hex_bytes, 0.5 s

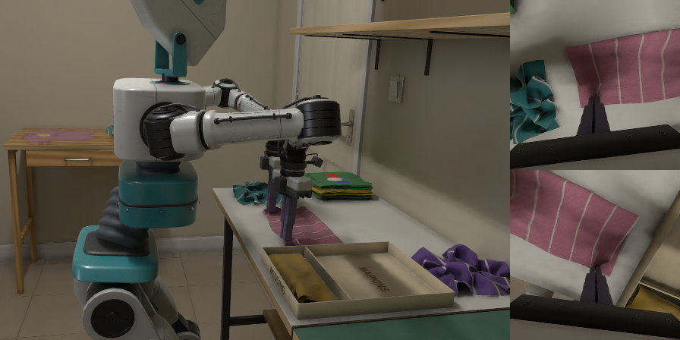R 106 484 1304, -3 100 -1, 47 1 -88, 2. L 73 486 1547, -3 100 -1, 22 0 -98, 2. Base. Camera 513, 1 23 97, 100 -5 0

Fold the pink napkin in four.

7FD8018447F586E7FAFFF7FE7FD83780C86F802FFF800800800
